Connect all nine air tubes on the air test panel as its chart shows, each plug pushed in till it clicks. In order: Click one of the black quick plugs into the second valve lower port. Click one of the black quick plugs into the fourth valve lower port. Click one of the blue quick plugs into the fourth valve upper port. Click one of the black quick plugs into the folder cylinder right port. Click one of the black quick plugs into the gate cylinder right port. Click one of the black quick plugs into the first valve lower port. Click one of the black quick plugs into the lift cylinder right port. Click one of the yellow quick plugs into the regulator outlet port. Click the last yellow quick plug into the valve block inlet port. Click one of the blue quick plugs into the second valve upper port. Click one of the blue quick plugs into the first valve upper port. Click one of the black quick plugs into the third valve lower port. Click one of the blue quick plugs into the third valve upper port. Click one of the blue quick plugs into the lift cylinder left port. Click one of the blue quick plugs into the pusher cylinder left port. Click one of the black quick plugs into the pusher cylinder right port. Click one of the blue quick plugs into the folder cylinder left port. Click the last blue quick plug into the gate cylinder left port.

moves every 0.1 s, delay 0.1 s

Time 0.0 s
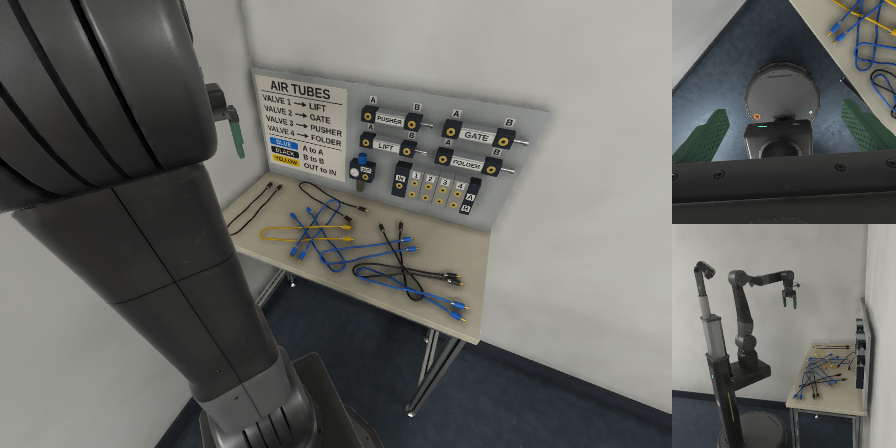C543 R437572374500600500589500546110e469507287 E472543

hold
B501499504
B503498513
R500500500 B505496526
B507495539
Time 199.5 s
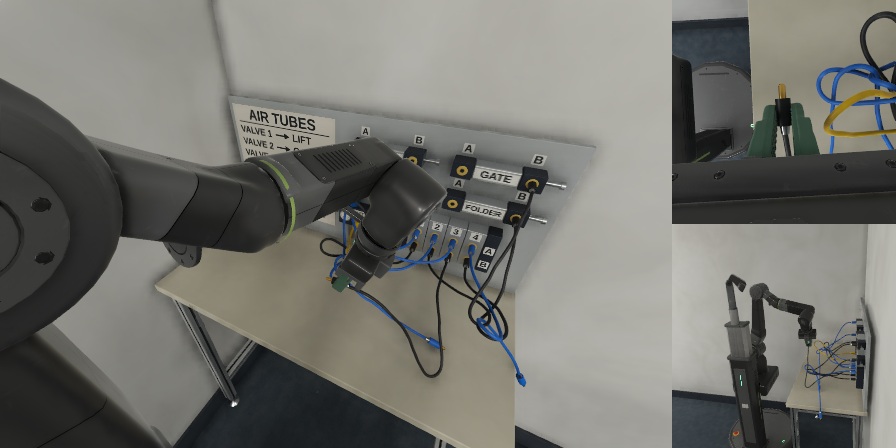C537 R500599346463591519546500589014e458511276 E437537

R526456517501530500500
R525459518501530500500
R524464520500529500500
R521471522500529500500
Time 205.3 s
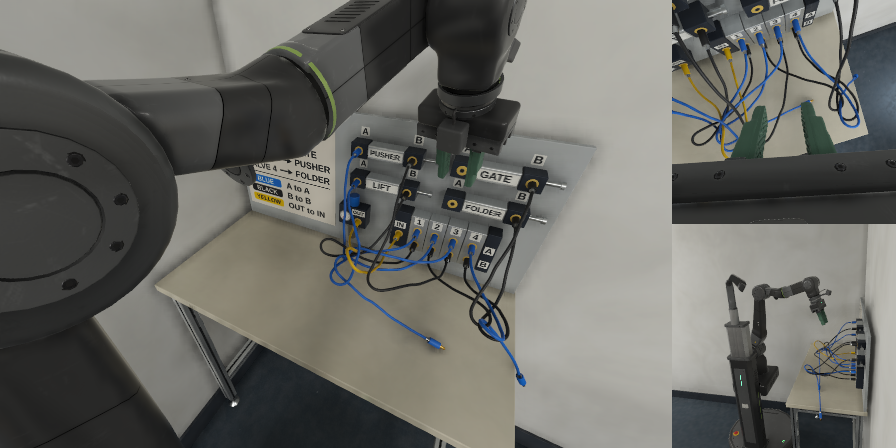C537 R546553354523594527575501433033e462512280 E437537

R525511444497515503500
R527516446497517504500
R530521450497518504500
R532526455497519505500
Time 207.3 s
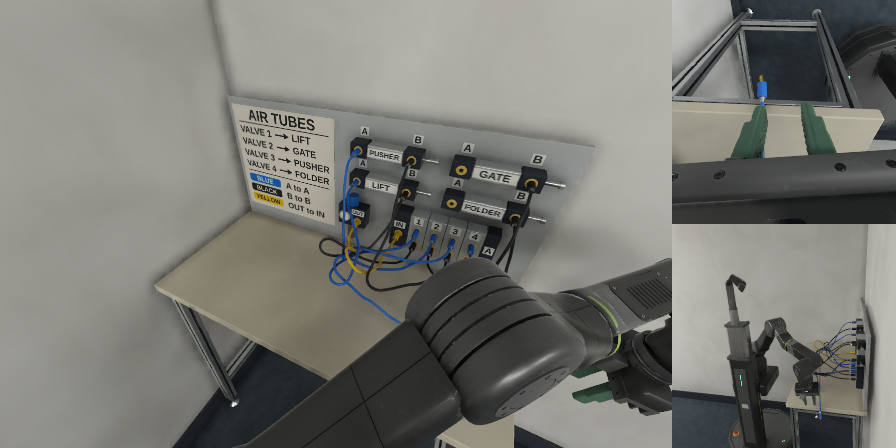C537 R604637315477596518462508408033e527553288 E437537

R500538526506503509500
R498528521505501507500
R498517513504501505500
R499507505
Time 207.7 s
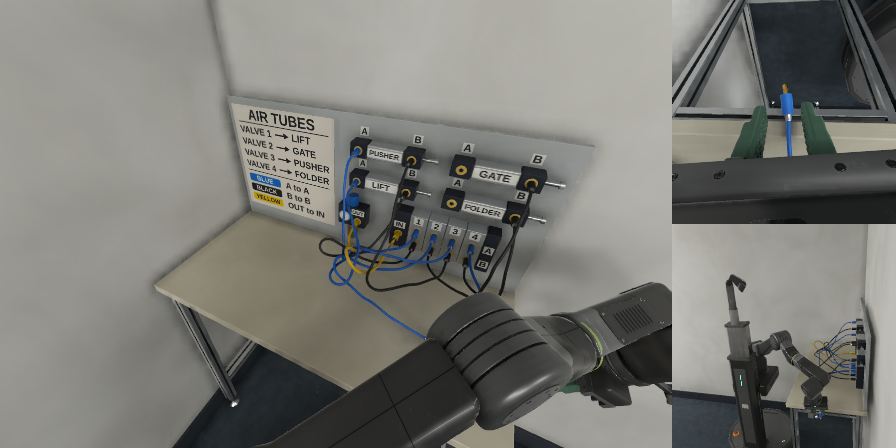C537 R605652325466590526457510410033e536570293 E437537

hold
hold
hold
R495502500500498502500
R491506501501496504500
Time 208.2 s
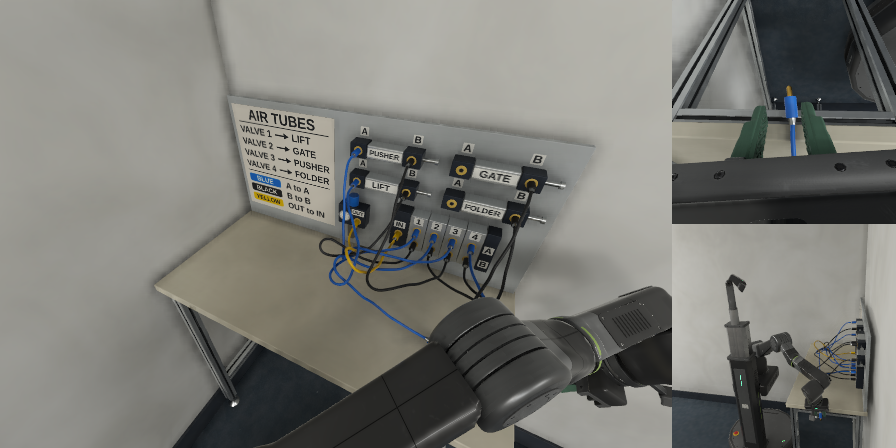C537 R605653326465589528456511411033e537572293 E437537

R486512504501495504500
R482514505500496504500
R483512506
R488509505
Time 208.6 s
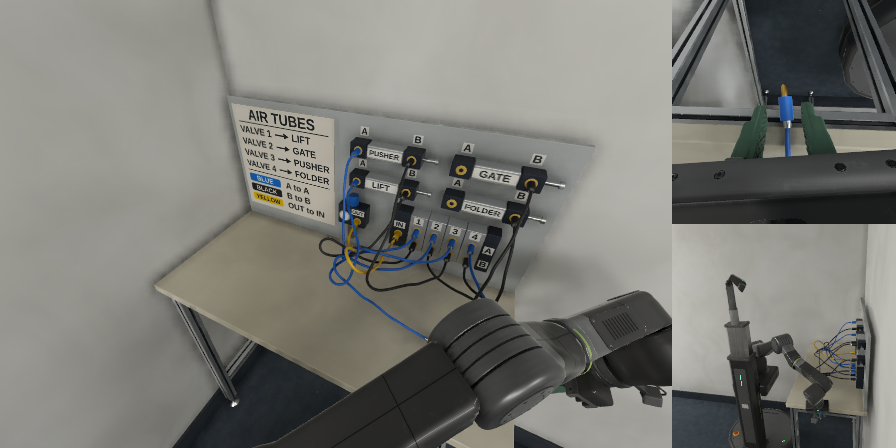C537 R600658327458587526461509408033e538575295 E437537

R493504503
R497501500
hold
hold
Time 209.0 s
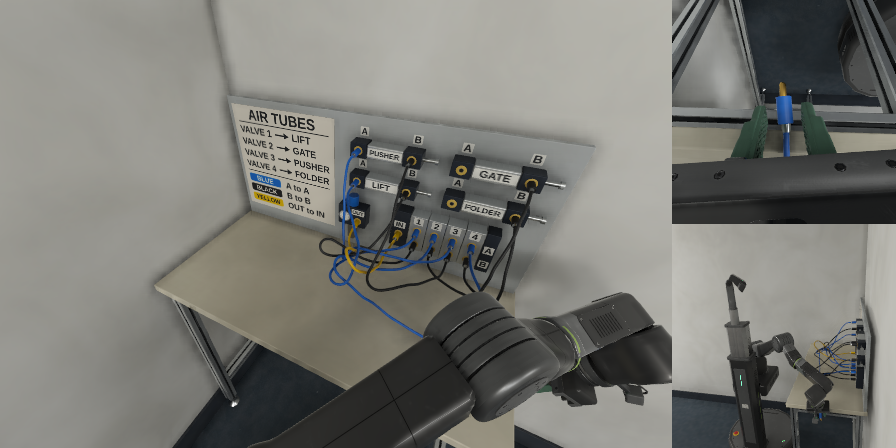C537 R597660329457587526462508408033e537574296 E437537

R499499500500500500468
hold
hold
hold
hold
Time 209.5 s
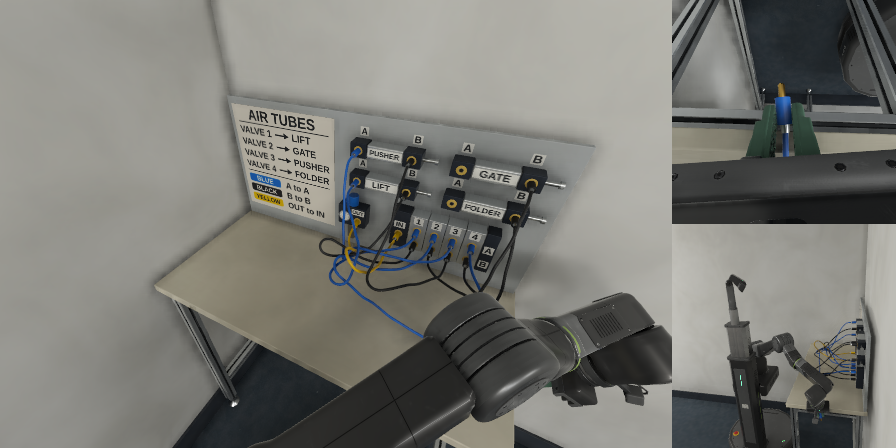C537 R597660329457587526462508408014e537574296 E437537

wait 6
R499499500
hold
hold
R501486497
R503472493500499499500
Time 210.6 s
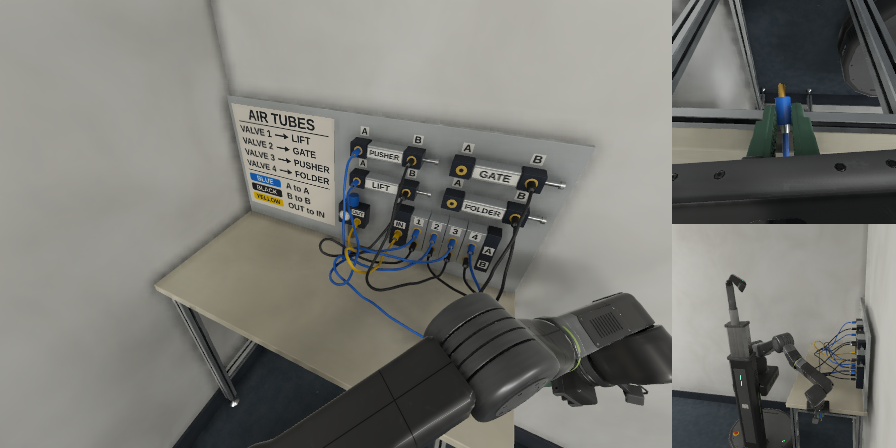C537 R597660329457587526462508408014e537574296 E437537

R501459486499496496500
R497453480497493493500
R490450474495489489500
R485452471493485485500
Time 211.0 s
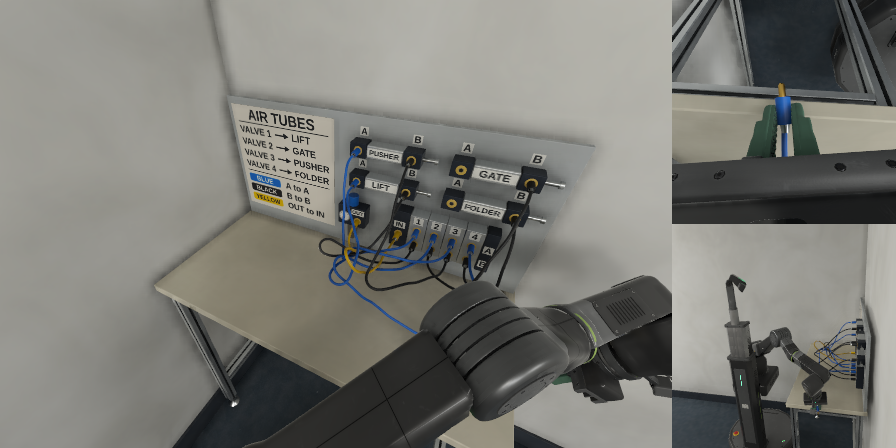C537 R597645324461589522467509406014e533564293 E437537

R481453471494483483500
R479454473495482483500
R477454477496482484500
R474453482497481484500
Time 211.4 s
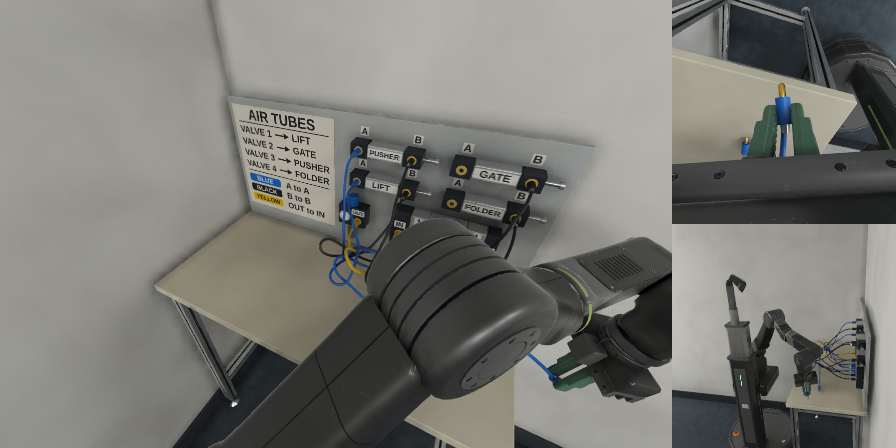C537 R591625312480598507492506401014e515540288 E437537

R470454488499480485500
R467455492500480486500
R465456497501480486500
R463457502503479487500
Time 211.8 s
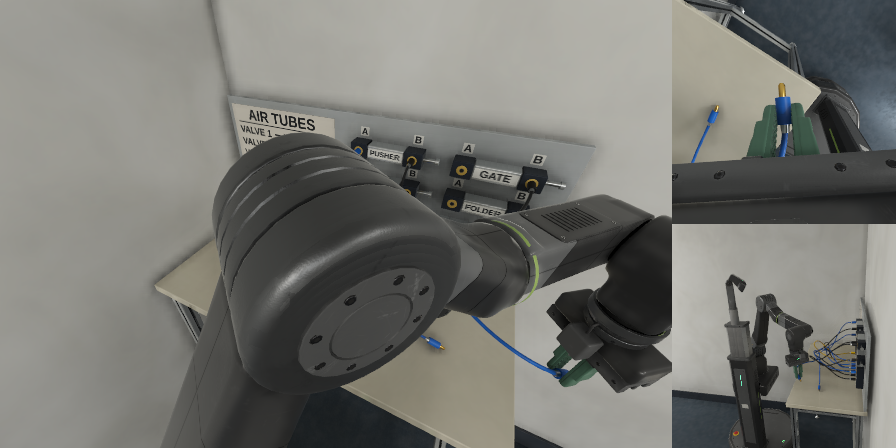C537 R579606306501600503522503402014e491522281 E437537

R462460510504478488500
R462463519505478488500
R464468531506479489500
R467474540507480491500
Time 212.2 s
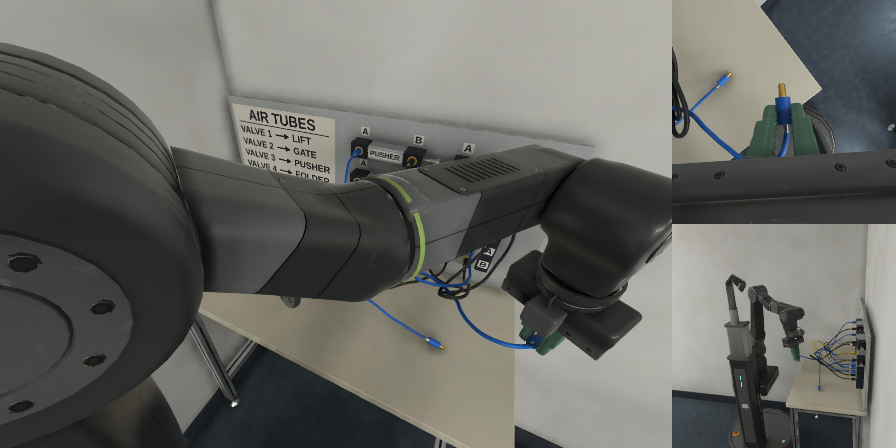C537 R563589310519598511552500414014e467512272 E437537

R473482548507481493500
R477487552507483494500
R482492556506485495500
R487497558506486495500
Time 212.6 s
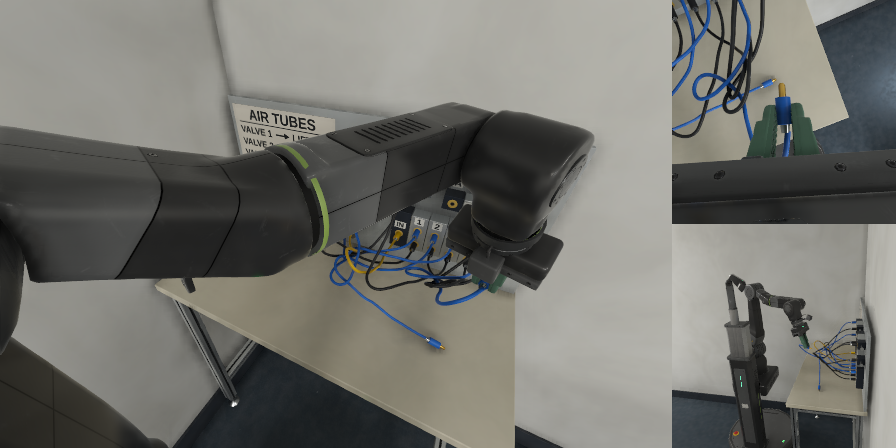C537 R552580330525593527574500432014e457510269 E437537

R494503558506487497500
R501506557505489498500
R508511556504492498500
R512514555503494498500
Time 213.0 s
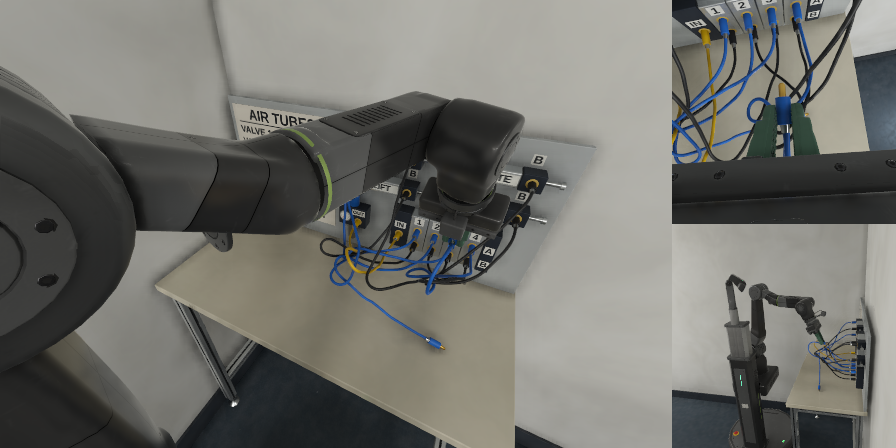C537 R549581355524589538585500447014e462511277 E437537

R515515550502496499500
R516515543502497500500
R514513533
R511510523
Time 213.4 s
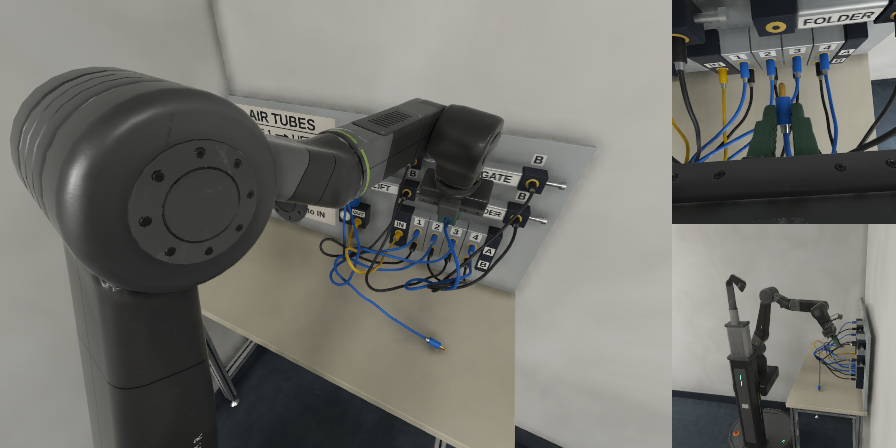C537 R555587376522588542589500454014e473517292 E437537

R506505512
hold
hold
hold
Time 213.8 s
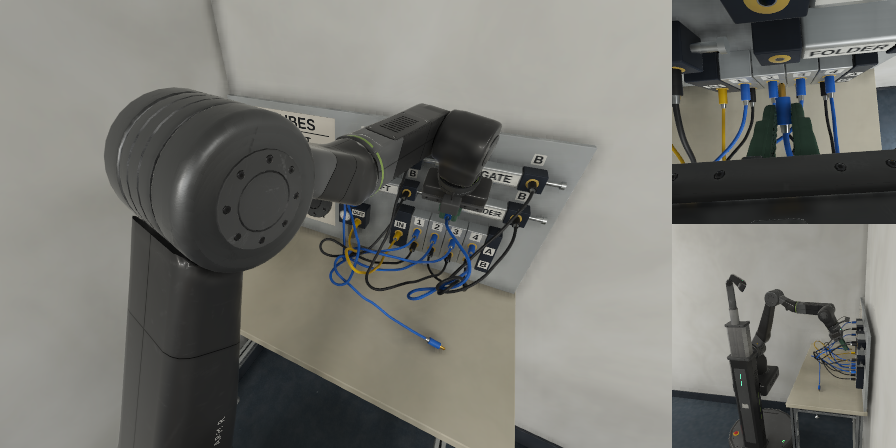C537 R558590383522588543589500454014e476521298 E437537

R502500506500500499500
R505500512501499499500
R505500513
R503499509
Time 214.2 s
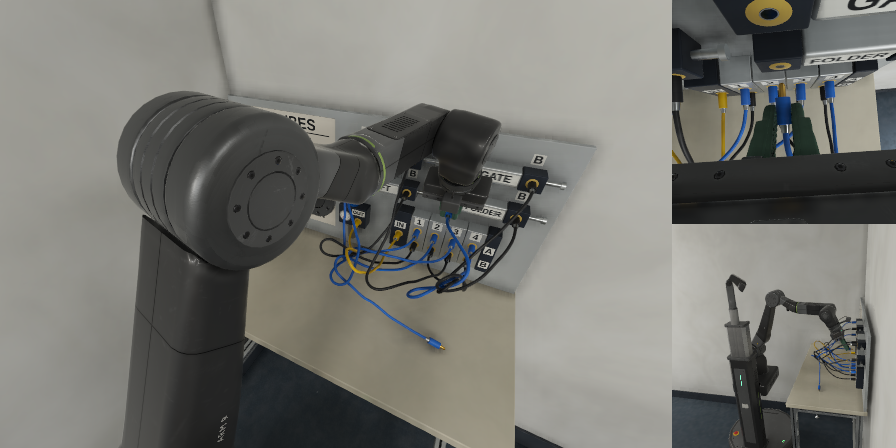C537 R560590385522587543589500455014e478522300 E437537

R502498507
R502499506
R501500504
hold
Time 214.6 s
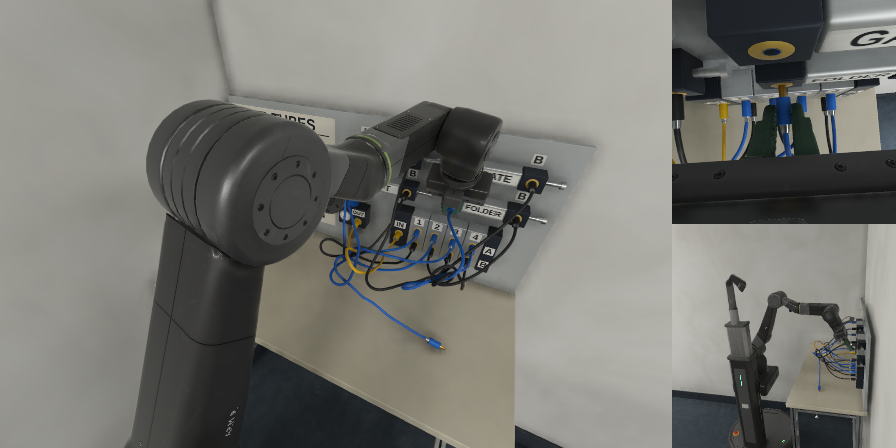C537 R562590389522587544589500455014e480524302 E437537

hold
R503499508
R506499515
R505499513
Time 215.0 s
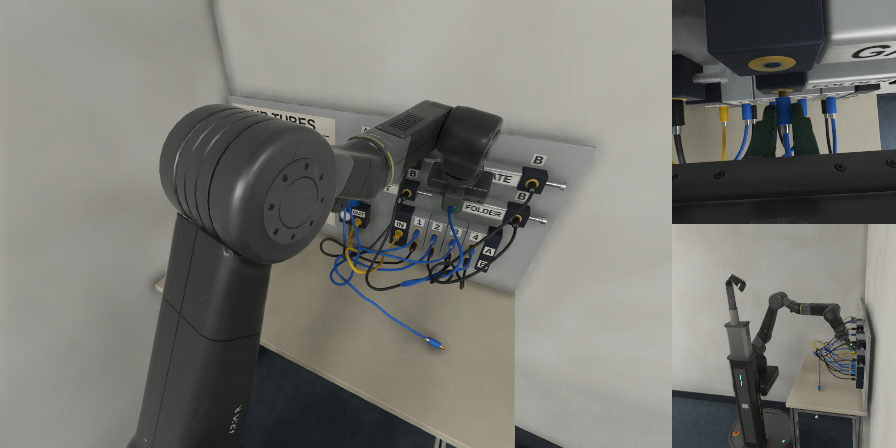C537 R563590391521588543589500455014e481525304 E437537

R503500509
hold
hold
R500499502
R498499498
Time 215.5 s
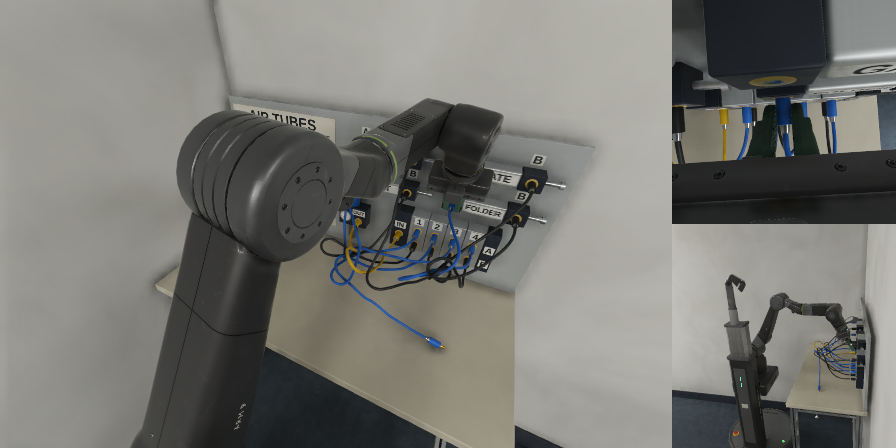C537 R563590392521588542589500455014e482527307 E437537

R497499497
hold
hold
R498499498500500500515
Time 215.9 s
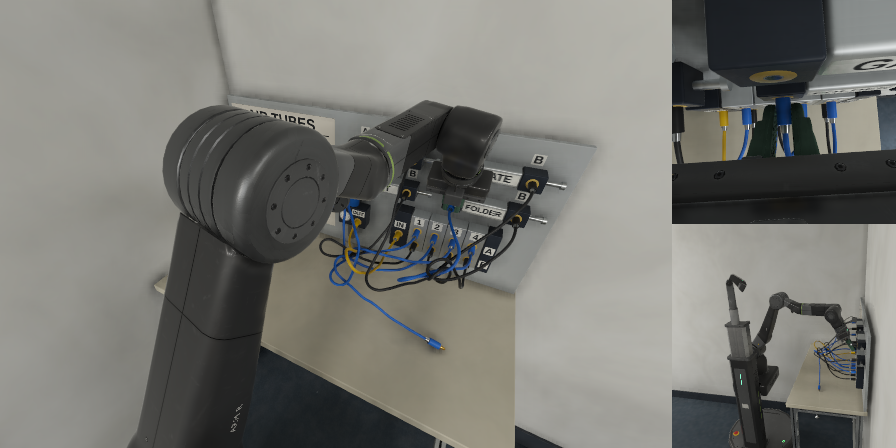C537 R563590391522587544589500455014e481525304 E437537

hold
hold
hold
R498498498
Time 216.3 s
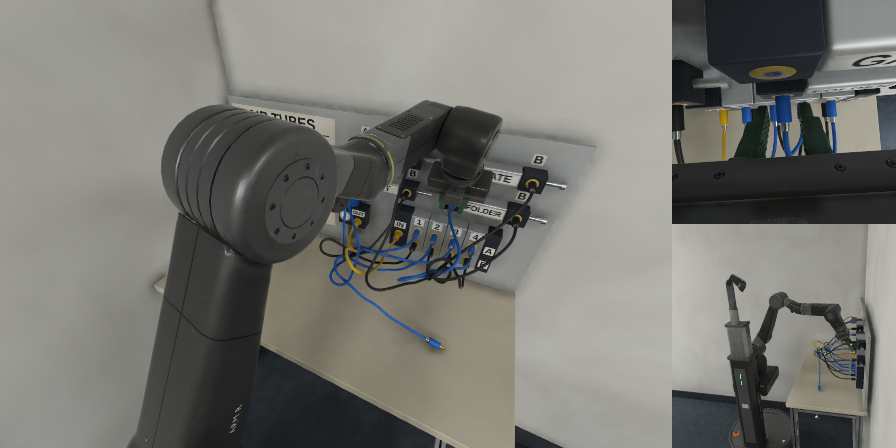C537 R563590391522587544589500455029e481525304 E437537

R495488492
R490476483500501500500
R485466470499503500500
R482464459499506501500
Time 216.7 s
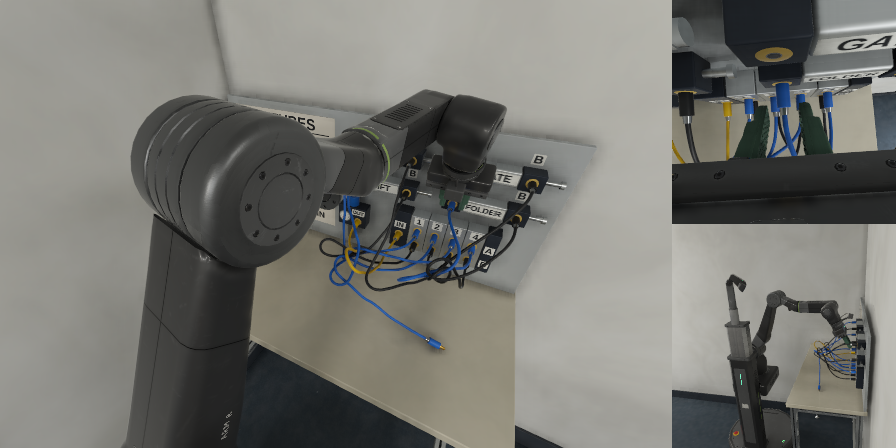C537 R560583386523587543589500454029e478522300 E437537

R481472449498511504500
R480484443497516506500
R481493440496519507500
R481498438497521508500
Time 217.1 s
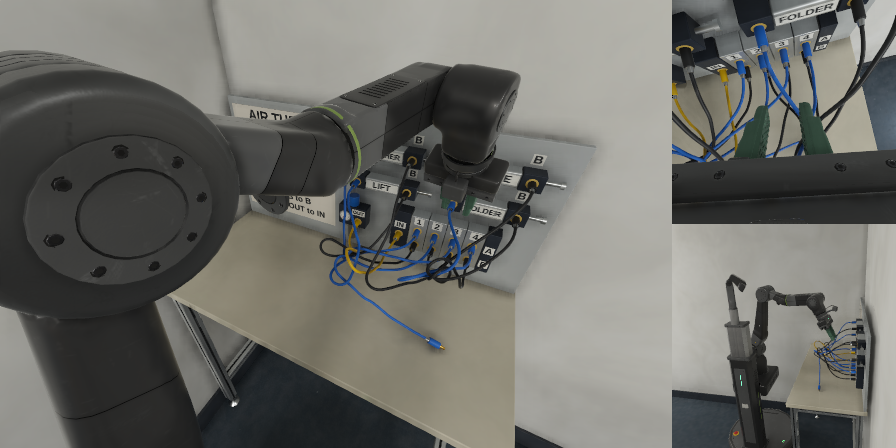C537 R552573364525590537579503438029e468514285 E437537

R482504437497524509500
R483510439498526509500
R486521444499527510500
R489531449501528511500
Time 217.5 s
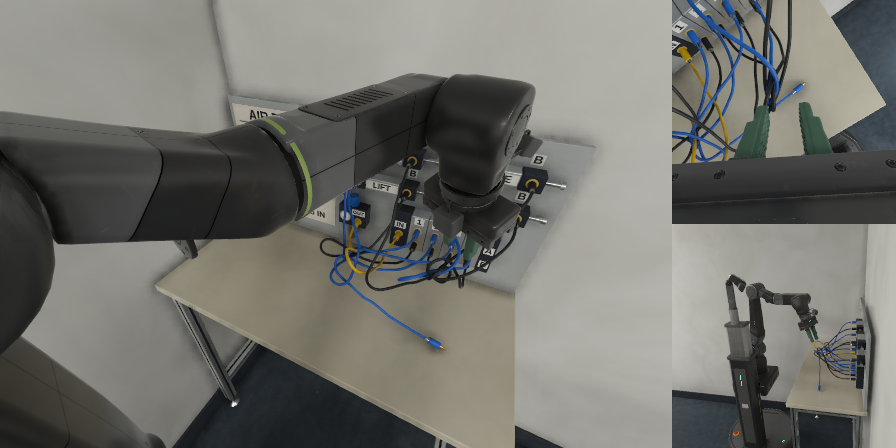C537 R546576338524594526551510415029e457510271 E437537

R493541457503529510500
R497548465504529509500
R499554474505528509500
R502557483506527508500
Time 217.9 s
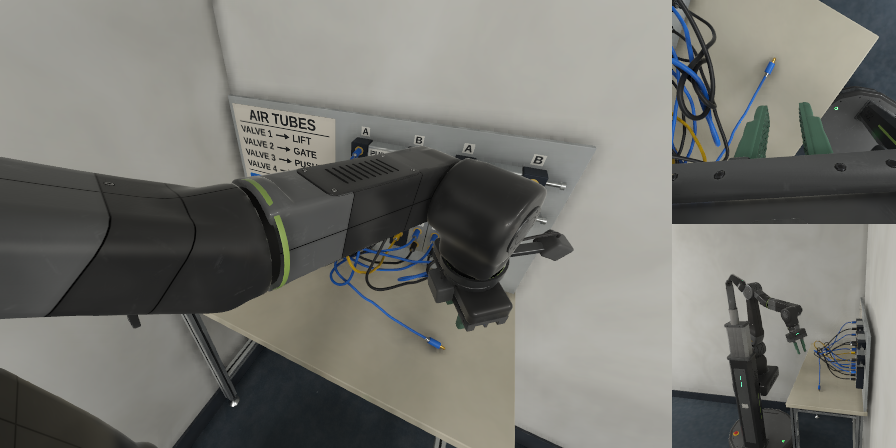C537 R544595321520596522509520402029e454509266 E437537

R503559496508527507500
R504557510509525506500
R505550527510521504500
R506542541509516502500
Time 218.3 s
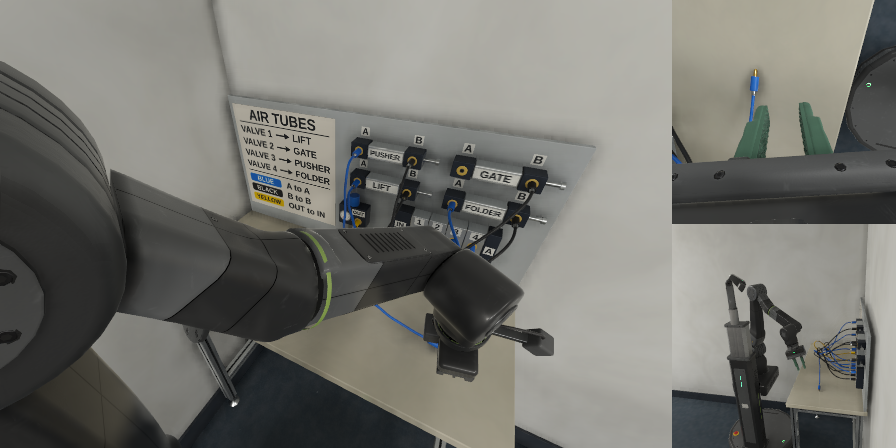C537 R546620321519595526470531410029e463511273 E437537

R506538544507512501500
R507534540506508501500
R507528530504504500500
R506521520
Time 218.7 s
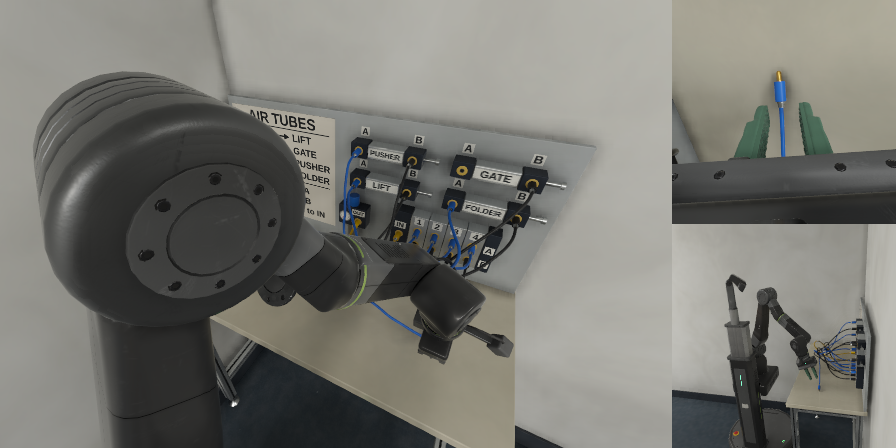C537 R549636338521593532455538419029e476517286 E437537

R503511510501500499500
hold
hold
hold
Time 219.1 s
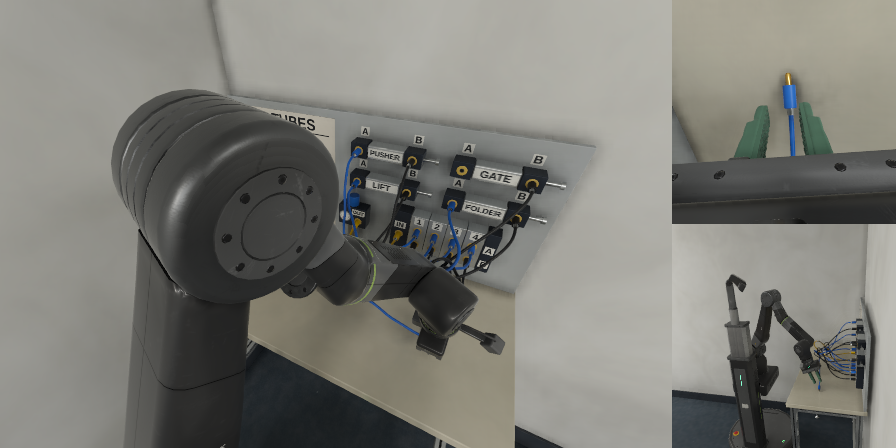C537 R550641342522592532454539420029e480520292 E437537

R500504502499500499500
R501510504498501499500
R502514505497501499500
R502515504497501498500
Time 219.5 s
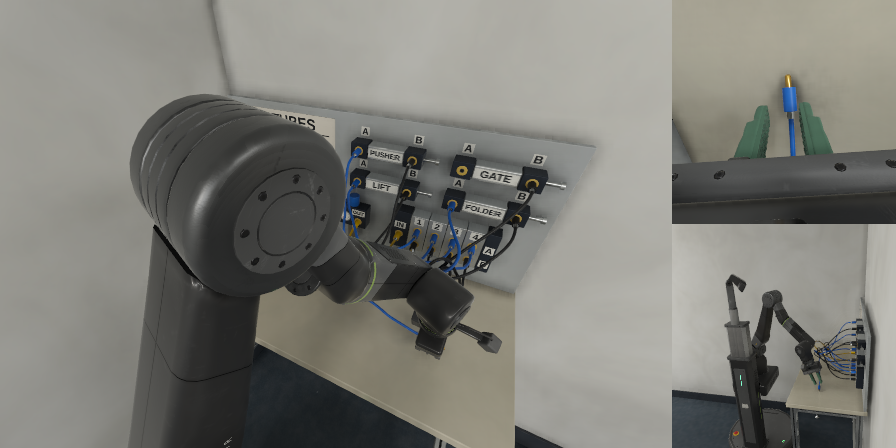C537 R551644343523593530454538420029e482521294 E437537

R501514502
R500510501
R500505500
hold
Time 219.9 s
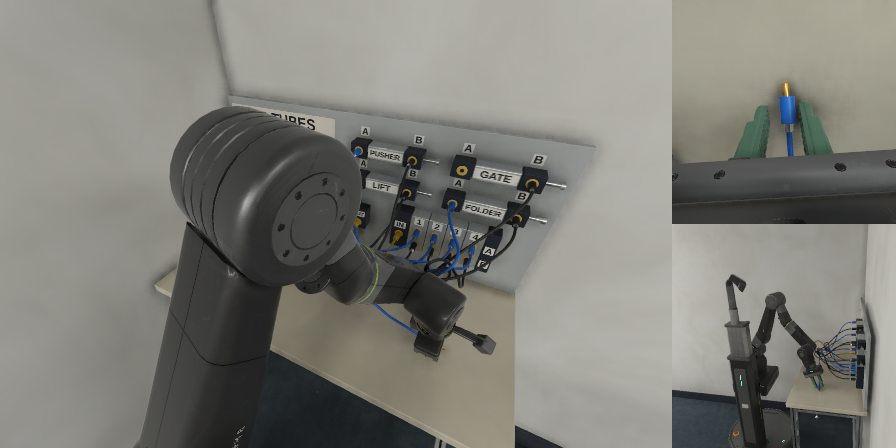C537 R552649344524593528454536419029e485524298 E437537

R499499500
hold
R499499500500500499472
hold
hold
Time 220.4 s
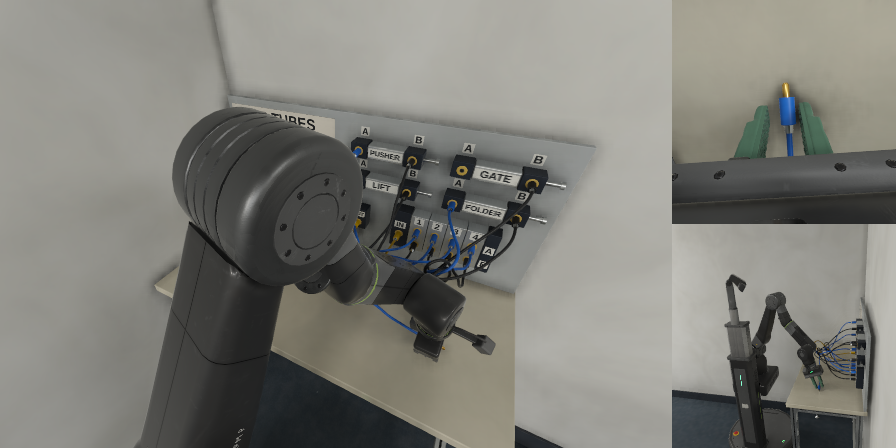C537 R552649344525593528454537419029e485524298 E437537

hold
hold
hold
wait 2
R495489493
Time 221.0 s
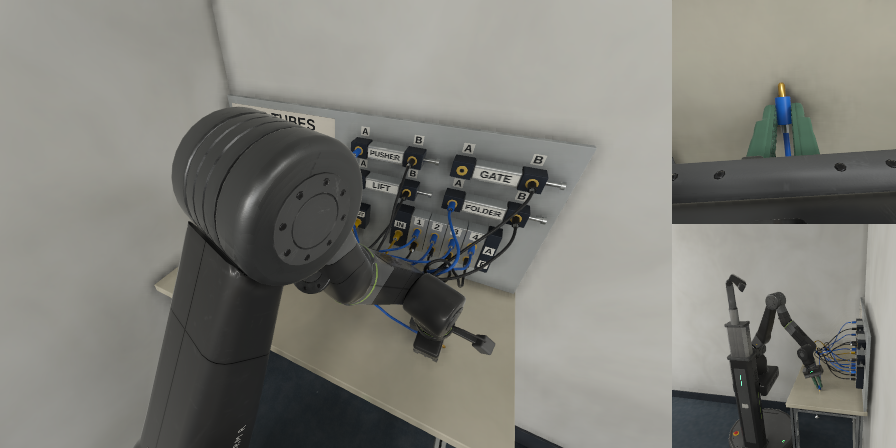C537 R552649344525593528454537419014e485524298 E437537

R491477484499499500500
R484468473497496500500
R478466465495492500500
R475463462493488499500
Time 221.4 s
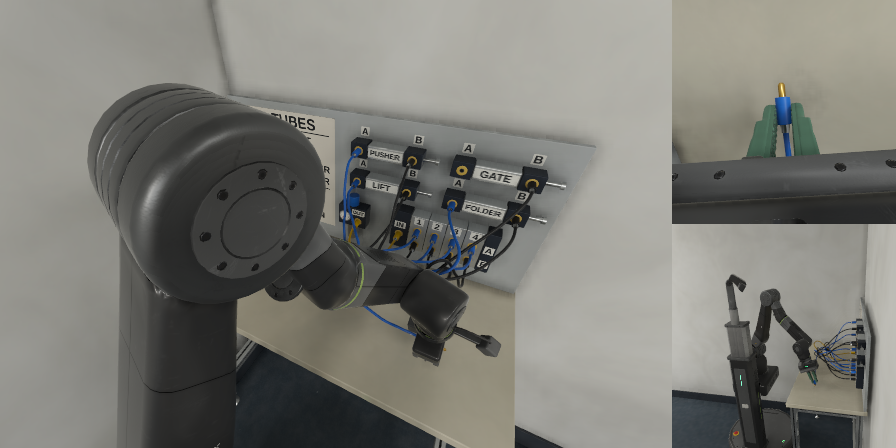C537 R547639336524593527458535416014e478519291 E437537

R475461463492486498500
R477456470491483497500
R480451478491480496500
R485446487491478495500
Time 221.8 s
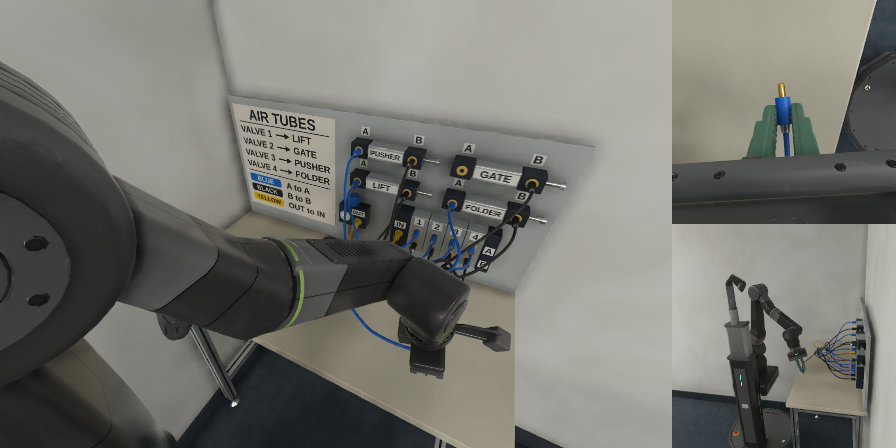C537 R537622322522595521479526406014e462511275 E437537

R488444494491477494500
R491443502492476493500
R494443509493475492500
R498445518495475492500
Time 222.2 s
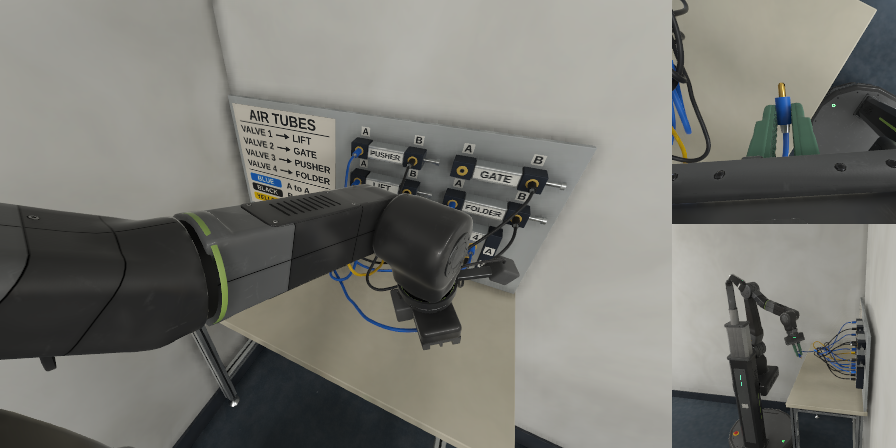C537 R533598321525595518515514402014e449509262 E437537

R502449526496475492500
R507454534497475493500
R510458540498475494500
R513463544499476494500
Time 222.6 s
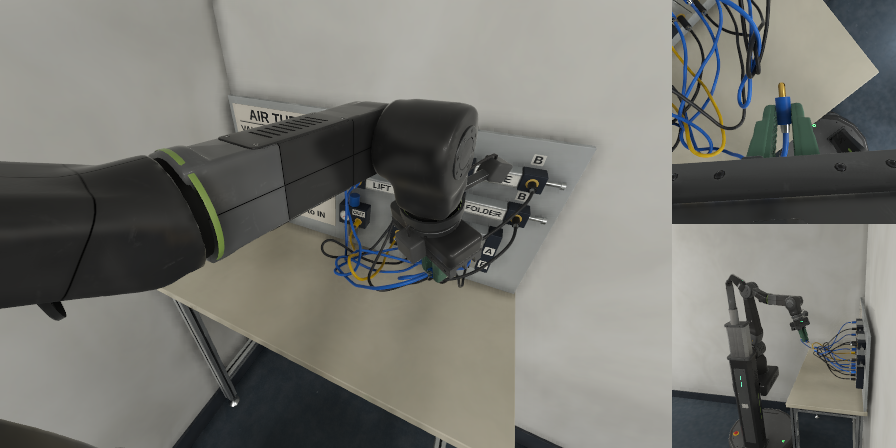C537 R535577333528593522551505414014e447508261 E437537

R515468546500477494500
R518475548501478495500
R522483550502480497500
R525493550502482498500
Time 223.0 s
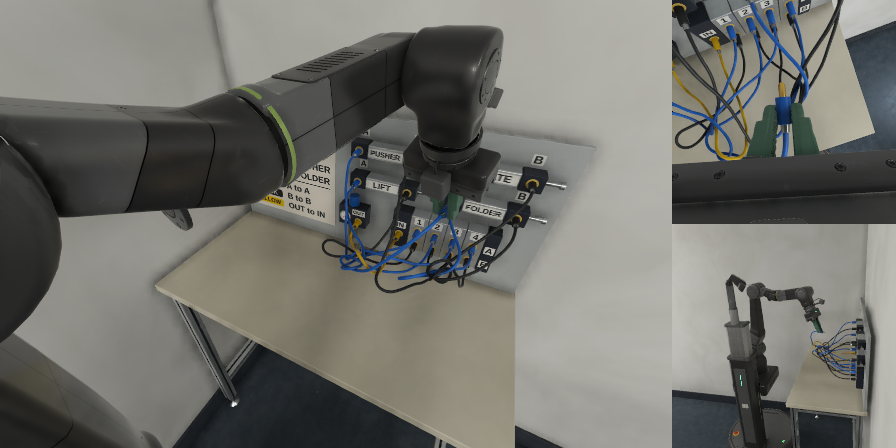C537 R543564353526591531577500436014e456510272 E437537

R527501549502485498500
R525507546502489499500
R522510541502494499500
R516511532501497499500
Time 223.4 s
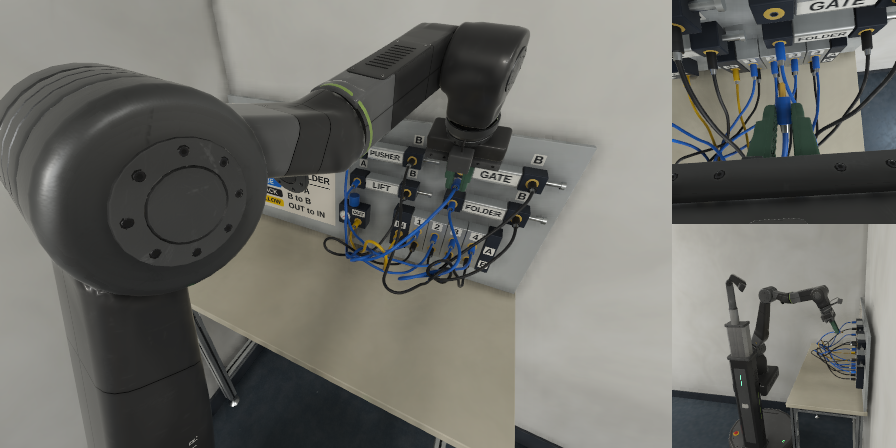C537 R554565374520591537588500453014e470516290 E437537

R511509523
R505504512
hold
hold
